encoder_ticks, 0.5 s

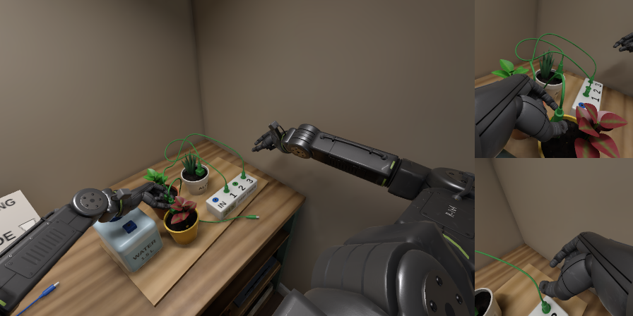R joints -53 71 49 108 47 -35 100, 484 -538 214, 67 36 -65, 47 -88 0, 14, tips 13 20 104, 13 58 105, 5 36 62, -8 34 56, -18 32 50. L joints 71 -4 -85 49 119 -38 4, 537 -228 150, -49 -58 -64, -76 65 0, 11, tips 13 -23 104, 13 -56 105, 5 -36 62, -8 -34 56, -18 -33 50. Torso joints 798. Base. Head -46 37. Camera 114 -66 622, 55 -57 -61, -72 -70 0
1450,2853,2603,3280,2579,1648,3181,14,13,20,104,13,58,105,5,36,62,-8,34,56,-18,32,50,2857,2002,1086,2605,3403,1613,2096,11,13,-23,104,13,-56,105,5,-36,62,-8,-34,56,-18,-33,50,798,0,0,2048,1525,2473

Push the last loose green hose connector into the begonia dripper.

1450,2853,2603,3280,2579,1648,3181,14,13,20,104,13,58,105,5,36,62,-8,34,56,-18,32,50,2857,1999,1087,2601,3403,1612,2095,0,13,-34,102,14,-44,103,5,-37,62,-8,-34,55,-17,-33,50,798,0,0,2048,1526,2473
